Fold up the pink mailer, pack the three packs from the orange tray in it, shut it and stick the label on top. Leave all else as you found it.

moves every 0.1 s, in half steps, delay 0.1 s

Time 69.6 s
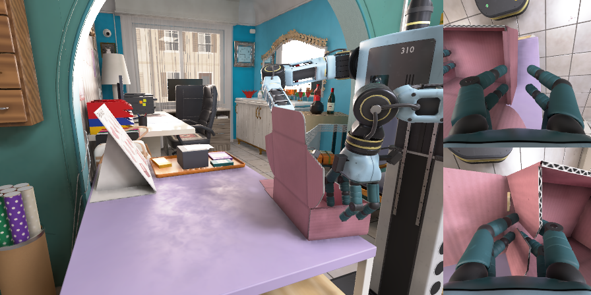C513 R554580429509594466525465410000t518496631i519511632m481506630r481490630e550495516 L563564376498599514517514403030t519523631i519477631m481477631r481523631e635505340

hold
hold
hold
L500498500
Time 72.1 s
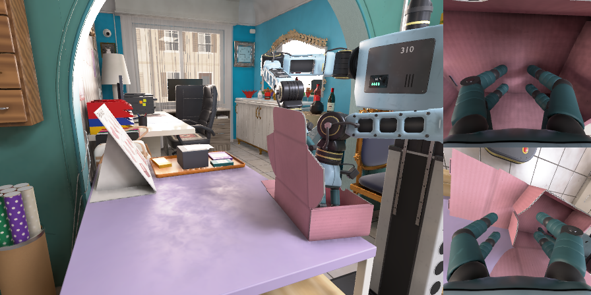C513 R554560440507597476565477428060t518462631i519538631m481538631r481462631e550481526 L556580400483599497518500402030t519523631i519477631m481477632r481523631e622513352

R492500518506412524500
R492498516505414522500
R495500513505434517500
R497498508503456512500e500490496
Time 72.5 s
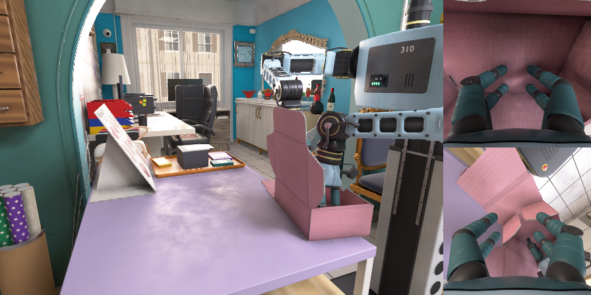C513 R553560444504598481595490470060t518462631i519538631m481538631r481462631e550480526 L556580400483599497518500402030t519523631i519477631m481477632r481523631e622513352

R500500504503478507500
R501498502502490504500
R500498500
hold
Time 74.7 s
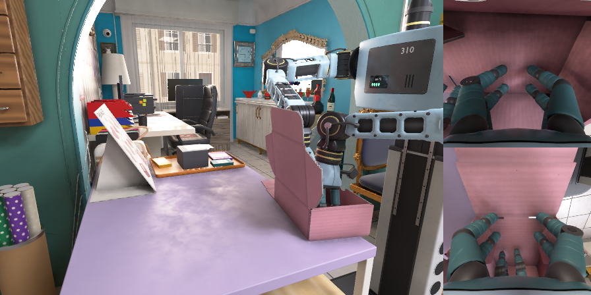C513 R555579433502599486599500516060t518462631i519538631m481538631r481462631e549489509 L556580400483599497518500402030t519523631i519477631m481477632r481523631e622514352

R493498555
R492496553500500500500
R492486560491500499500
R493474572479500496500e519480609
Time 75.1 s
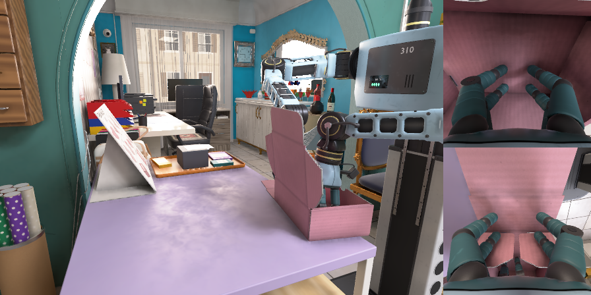C513 R554578443502599485599500516060t518462631i519538631m481538631r481462631e549488519 L556580400483599497518500402030t519523631i519477631m481477632r481523631e622514352

R495466578472500494500e532482630 Lt500499500
R497468571470498495500
R500478567469516489500
R499488572468548476500
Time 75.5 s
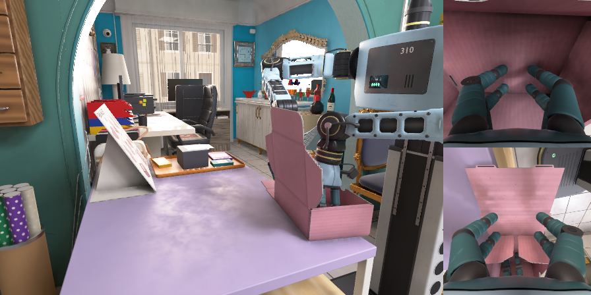C513 R553573455505595468599500515060t518462631i519538631m481538631r481462631e555486540 L556580400483599497518500402030t519524631i519477631m481477632r481523631e622514351

R498498583469576461500
R497504592469588450500
R495508591467590442500 Lt500499501
R492510586468588438500
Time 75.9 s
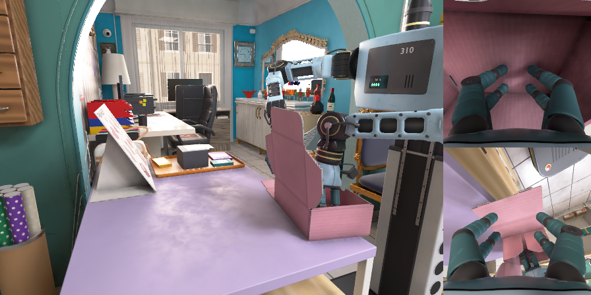C513 R552572468508586450595477477060t518462631i519538631m481538631r481462631e570489561 L556580400483599498518501402030t519524631i519477631m481477632r481523631e622514351

R489510574470586432500 Li500499501
R487510564470580428500 Lt500498500i500499500
R488508550470576424500
R489508537468572418500
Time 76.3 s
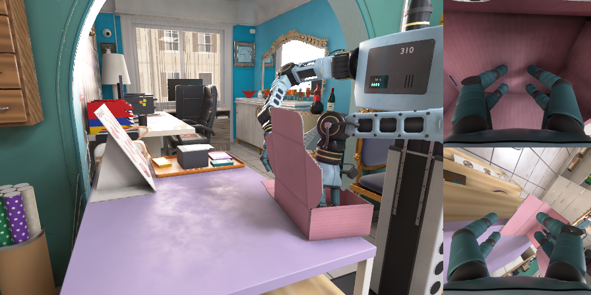C513 R551574480511572431557439445060t518462631i519538631m481538631r481462631e581490569 L556580400483599497518500402030t519523631i519477631m481477632r481523631e622514352

R490532522473556431500
R494578507484534457500
R498612494
R504624488
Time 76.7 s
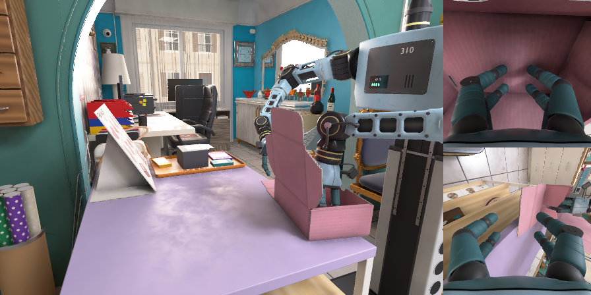C513 R549581483512558419513418444060t518462631i519538631m481538631r481462631e577496565 L556580399483599497518500402030t519523631i519477631m481477632r481523631e622514352

R507602471500502500500e491586463
R512568445e497574467
R514524434e502546480 Li500500501
R509482444498500501500e505516496
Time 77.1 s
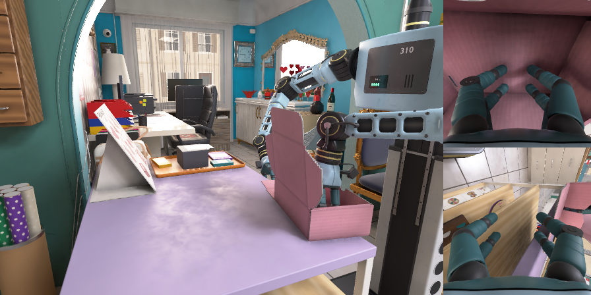C513 R550598478512557419511418444060t518462631i519538631m481538631r481462631e576509559 L556580400484599497518500402030t519523631i519477631m481477632r481523631e622514352

R507440465493500499500e513490516
R504406479485500495500e524474531
R505386476480498493500e529474533
R506378463473496492500e525484524
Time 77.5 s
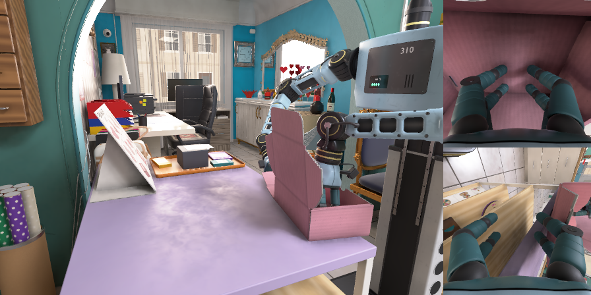C513 R551585471513551415509414450060t518462631i519538631m481538631r481462631e579506563 L556580400483599497518500402030t519523631i519477631m481477632r481523631e622514352

R509398449475496493500e515500511
R510434440485496495500e503512497
R510468435495498498500
R511486433500500500500m500501500
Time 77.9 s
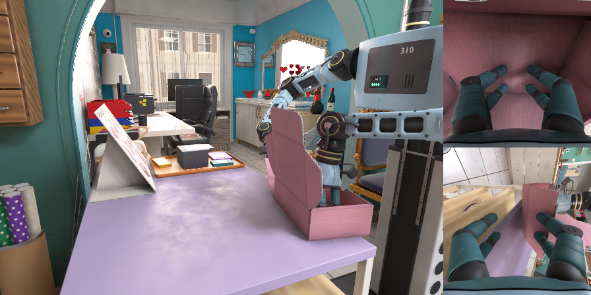C513 R552572464516543411508410458060t518462631i519538631m481537631r481462631e580506564 L556580400483599497518500402030t519523631i519477631m481477632r481523631e622514352

R513492432500502500500
R513490432497502499500
R510486431496502500500
R511480428
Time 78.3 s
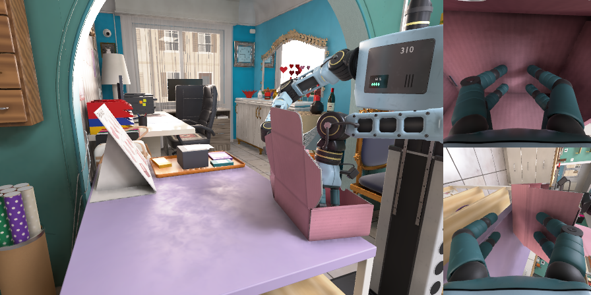C513 R554570452516542411507409459060t518462631i519538631m481537631r481462631e577511559 L556580400483599497518500402030t519523631i519477631m481477632r481523631e622514352

R510482435
R509486455m500502500
R505492476
R502496490
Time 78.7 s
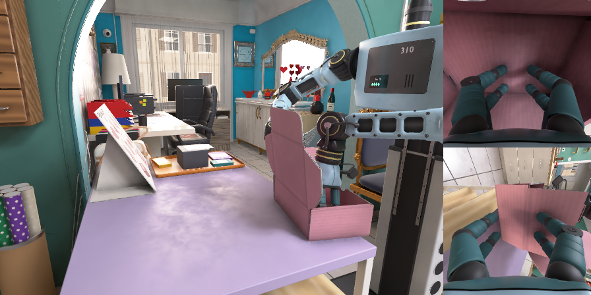C513 R556567443515541410507409460060t518462631i519538631m481537631r481462631e575513556 L556580400483599497518500402030t519523631i519477631m481477632r481523631e622514352

hold
hold
Rm500502501
hold
R501500497t500506500i500494500m500495500r500506500
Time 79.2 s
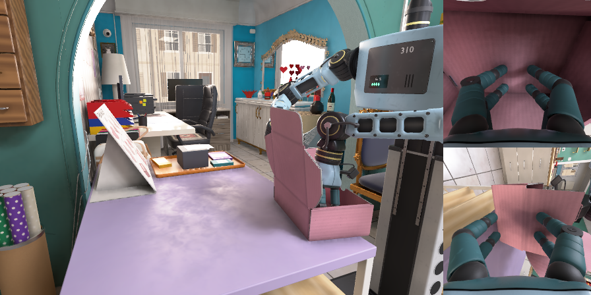C513 R556567442515541410507409460060t518462631i519538631m481538631r481462631e574513556 L556580400483599497518500402030t519523631i519477631m481477632r481523631e622514352

R501496487503500501500t500512500i500488500m500489500r500512500 L503510497510500502500
R503492475504502500500t500512501i500488500r500512500 L504508494519500505500
R505490465509502501500t500510500i500489500m500488500r500511500e467482479 L503506492530500505500t500499501i500500501
R506490463513502501500t500503500i500494499m500494499r500506499 L502506490533500506500
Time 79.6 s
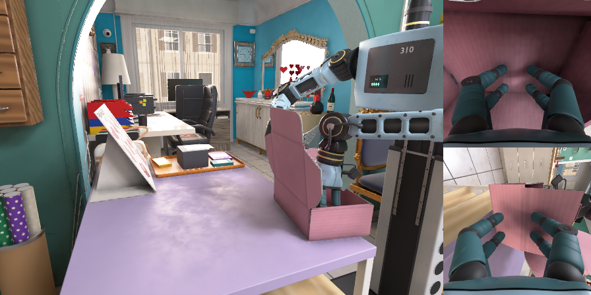C513 R556566439514543411507410458037t518474631i519527631m481528631r481473631e572512554 L556580399482598505517508402030t518522631i519477632m481477632r481523631e625514349

R507492465523500503500t500507498i500489497m500489497r500511497 L503506492528500506500i500500499
R506496467530500505500t500507498i500489497m500490497r500511497 L502508495522500506500
R506500472537498506500 L502508499t500501501
R503508481544498506500t500498501i500504502m500503502r500496502e431414433 Lt500501501
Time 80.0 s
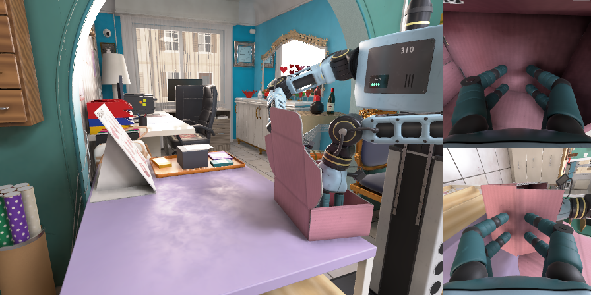C513 R557565434513555418509417445020t518481629i519517628m481517628r481484629e562502547 L556579398480597517517520404028t519521631i519477631m481477632r481523631e630513347

R502514488548500506500i500507503m500507503e443428431 Lt500502501
R498518490551500507500i500509504m500508504r500492503e454446430
R496520491551502507500i500507503m500507503e463464427 Lt500503501
R494524490551502507500i500505502r500498500
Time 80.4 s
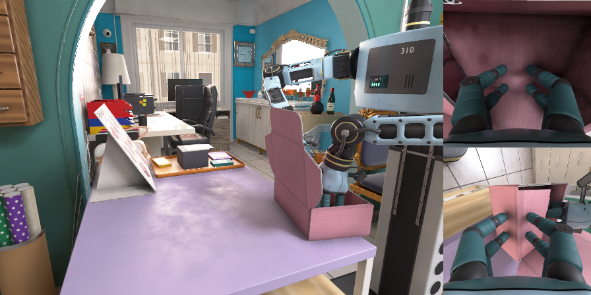C513 R557568432510578438512437423032t518477631i519525632m481525632r481477631e554492536 L556579398480596518517521404029t519521631i519477631m481477632r481523631e630514346

R489534489551502509500
R485544491553500508500i500501500r500501500 Lt500504501
R489546489556500509500i500499499m500498499
R494544490555500507500i500496499m500496499
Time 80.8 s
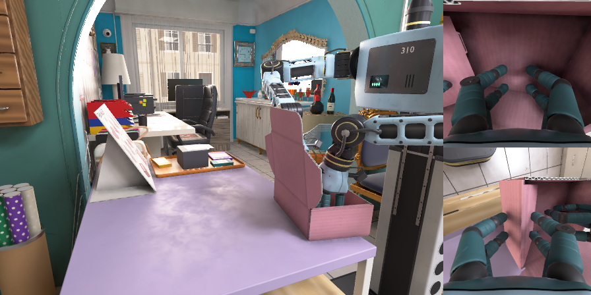C513 R556574431507592461514460409036t518477631i519529633m481529633r481477631e550490521 L556579398480596518517521404029t518521630i519477631m481477632r481523631e630514346

R498532490546500507500i500495499m500494498 Lt500505502
R501520493533500506500i500494499m500494498
R501508497519500503500i500494499m500494499 Lt500506502
Ri500495499m500494499
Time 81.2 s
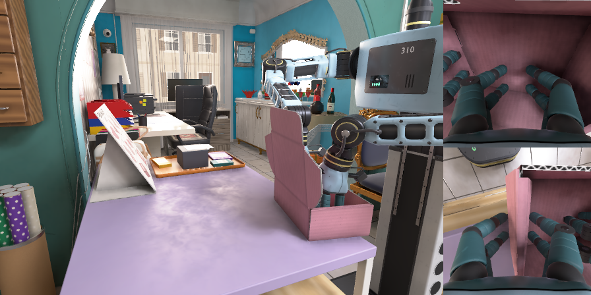C513 R555579430503598482515481403032t518477631i519525632m481525631r481477631e549490508 L556579398480596518517522404028t519521630i519477631m481477632r481523631e630514346

Ri500495499 Lt500507502
hold
hold
hold
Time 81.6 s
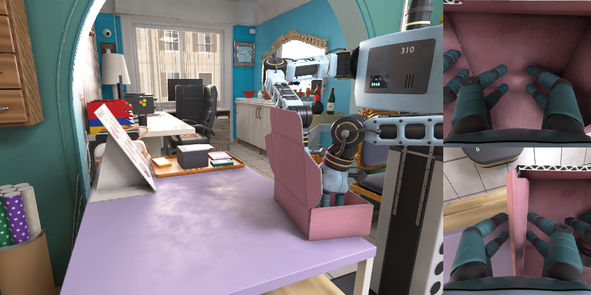C513 R555579430503598483515482403029t518477631i519523631m481523631r481477631e549490507 L556579398480596518517522404029t519522631i519477631m481477632r481523631e630514346

Rt500504501i500499500m500499500r500506500 Lt500507503
R500500504t500504500m500499500
R499500507t500505500i500499500m500501500r500506500 Lt500508503
R499500507t500506500i500499500r500501500 Lt500508502
R499500507i500499500m500499500
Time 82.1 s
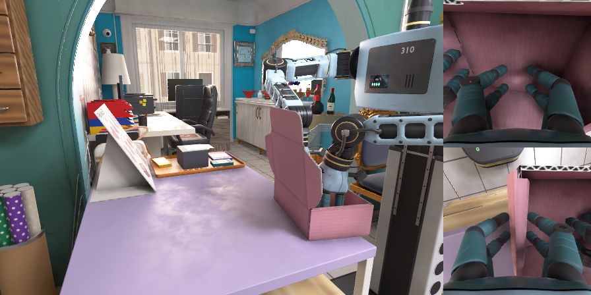C513 R555579431503598483515482403026t518482631i519524632m481524631r481482632e549489508 L556579398480596518517522404029t519522631i519477631m481477632r481523631e630513346

R499498507t500503500m500499500
Rt500507497i500484495m500485496r500515495 Lt500508502
R500498504t500515492i500470487m500471488r500527487
R500498504t500521489i500461480m500462481r500535480
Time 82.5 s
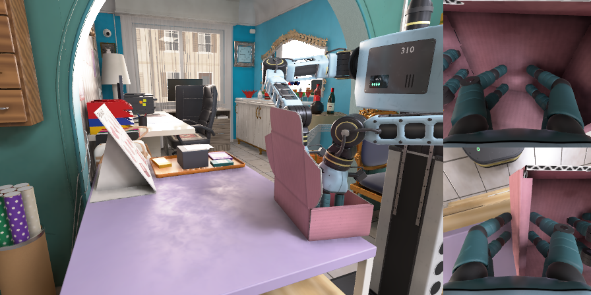C513 R555579431503598483515482403020t518486630i519523631m481523631r481486630e549489508 L556579398480596518517522404029t519522631i519477631m481477632r481523631e630513346

Rr500531482 Lt500509501
Rt500518491i500470484m500471485
Rt500516492i500478489m500479490r500528483
Lt500508502
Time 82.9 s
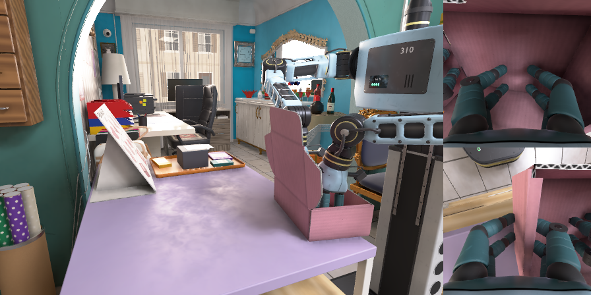C513 R555579432503599483515483403003t518491628i519511627m481511627r481491629e549489509 L556579398480596518517521404031t519523631i519477631m481477632r481523631e630513346

Rm500479489
Rm500478488
hold
R502496499 L504488500
L508446503
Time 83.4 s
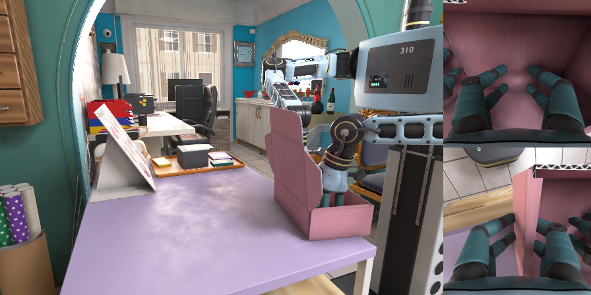C513 R555579432503598483515483403003t518492628i519511629m481512628r481492629e549489509 L556579398480596518517521404031t519524631i519477631m481477632r481523631e630513346

L510402504t500506502
L511370506t500497499
R498498516e499492509 L512382508t500493498
R491498541 L509418505
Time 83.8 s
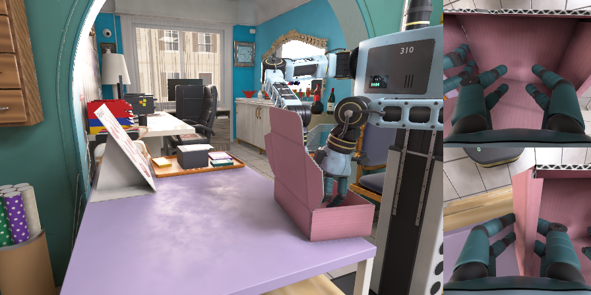C513 R555578431503598483515483403003t518492628i519511629m481512629r481492629e549489509 L558563399479596518517522404036t519529632i519477631m481477632r481523631e631508343

R484498565 L508456499501500497500t500496499
R479498585 L511478491502502495500
R476496594 L516486482504502494500
R476496599e516488584 L522488476505504491500
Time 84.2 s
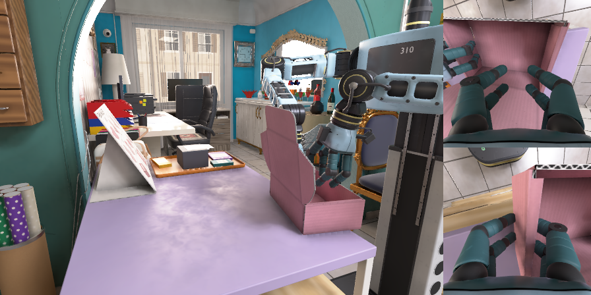C513 R552578442503598483515482403003t518492628i519511629m481512629r481492629e550487521 L559555398480596519517523404031t519524631i519477631m481477632r481523631e632505342

R479498595e519484583 L525490472505504491500
R479498591 L524490470505504491500
R483498574 L520492474504504494500
R488498555m500476487r500527482 L514492481502504495500
